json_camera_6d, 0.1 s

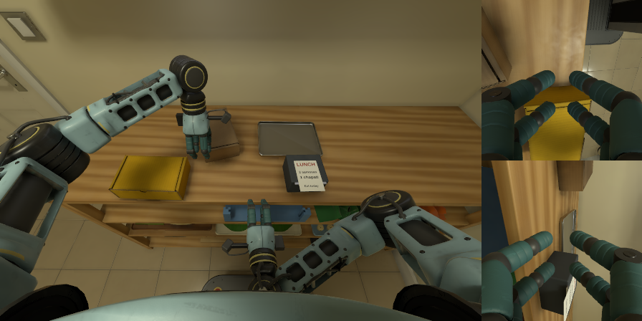R 45 132 533, -2 -59 80, 0 -80 -59, 16, tips 18 -16 131, 19 16 131, -19 16 131, -19 -16 131. L -117 -26 565, 0 76 65, 0 65 -76, 13, tips 18 15 131, 19 -14 131, -19 -14 131, -19 14 131. Base. Head 0 54. Camera 1461, 0 -58 -81
{"right": {"position": [0.045, 0.132, 0.533], "rotation": [-1.000, 0.017, -0.016, -0.005, -0.804, -0.594], "gripper": 0.016, "thumb": [0.018, -0.016, 0.131], "index": [0.019, 0.016, 0.131], "middle": [-0.019, 0.016, 0.131], "ring": [-0.019, -0.016, 0.131]}, "left": {"position": [-0.117, -0.026, 0.565], "rotation": [1.000, -0.001, 0.004, 0.004, 0.653, -0.757], "gripper": 0.013, "thumb": [0.018, 0.015, 0.131], "index": [0.019, -0.014, 0.131], "middle": [-0.019, -0.014, 0.131], "ring": [-0.019, 0.014, 0.131]}, "base": [0.000, 0.000, 0.000], "head": [0.000, 0.950]}

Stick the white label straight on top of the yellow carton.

{"right": {"position": [0.045, 0.132, 0.533], "rotation": [-1.000, 0.018, -0.015, -0.005, -0.804, -0.594], "gripper": 0.016, "thumb": [0.018, -0.016, 0.130], "index": [0.019, 0.016, 0.131], "middle": [-0.019, 0.016, 0.131], "ring": [-0.019, -0.016, 0.131]}, "left": {"position": [-0.117, -0.026, 0.565], "rotation": [1.000, -0.001, 0.003, 0.003, 0.653, -0.757], "gripper": 0.013, "thumb": [0.018, 0.015, 0.131], "index": [0.019, -0.015, 0.131], "middle": [-0.019, -0.015, 0.131], "ring": [-0.019, 0.014, 0.131]}, "base": [-0.003, -0.055, 0.001], "head": [0.000, 0.950]}
